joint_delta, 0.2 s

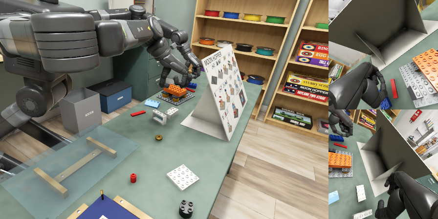R joints 108 42 -95 114 62 -71 67, 532 -101 897, 1 -1 -100, 98 20 0, 24, tips 17 19 106, 16 74 108, 6 43 74, -10 40 66, -22 39 59. L joints 110 45 -114 85 91 -38 13, 638 227 828, 0 -1 -100, -88 47 0, 0, tips 17 -39 106, 19 -51 108, 6 -44 72, -10 -40 64, -21 -39 58. Torso joints 188. Base. Camera 492 -760 1173, 1 87 -49, 100 3 8

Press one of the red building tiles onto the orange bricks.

R498500499500499501500499t500500500i500500500m500500499r500500500l501500499 L484494483494488528508500t500498499i500501499m500500497r500500498l500500498 T501
